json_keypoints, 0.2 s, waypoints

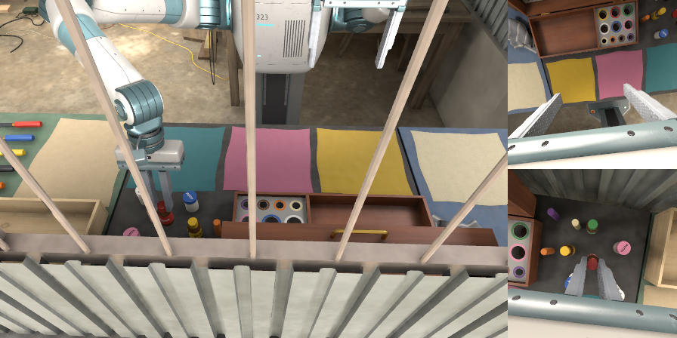R 702 -277 115, 21 0 -98, -1 -100 0, 22. L 509 118 375, 0 0 -100, 0 -100 0, 128. Base. Camera 1144 -45 784, -64 -3 -77, -3 100 -1
{"right": {"points": [675.7, -276.7, 232.0, 701.7, -255.7, 114.9, 701.3, -297.5, 114.8]}, "left": {"points": [509.3, 118.3, 495.0, 509.0, 44.3, 374.9, 509.0, 192.3, 375.0]}, "base": [0.0, 0.0, 0.000]}

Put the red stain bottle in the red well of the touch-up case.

{"right": {"points": [681.8, -253.3, 283.5, 705.8, -233.7, 165.9, 705.5, -273.3, 165.9]}, "left": {"points": [509.0, 118.6, 495.0, 509.0, 44.6, 375.0, 508.9, 192.6, 374.9]}, "base": [0.5, 0.3, -0.001]}
